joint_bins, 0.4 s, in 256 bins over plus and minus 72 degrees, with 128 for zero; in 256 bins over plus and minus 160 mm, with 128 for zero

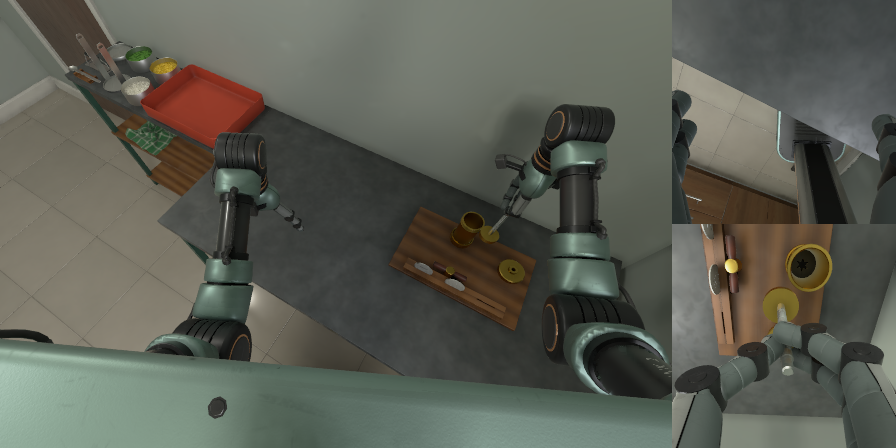R joints 28 17 83 16 -111 18, 546 -350 256, -1 0 -100, 94 -35 0, 0, tips 0 -8 145, 12 1 144, -12 10 147. L joints 13 -8 98 -8 -112 89, 480 194 218, 0 0 -100, 0 -100 0, 126, tips 0 75 145, 12 -74 147, -12 -74 147. Torso joints 877. Base. Camera 121 4 862, 50 4 -87, 8 -100 0

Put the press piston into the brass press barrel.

140 121 111 120 133 92 0 128 128 128 128 128 128 128 128 128 128 128 128 128 128 128 255 128 128 128 128 128 128 128 128 128 128 128 128 128
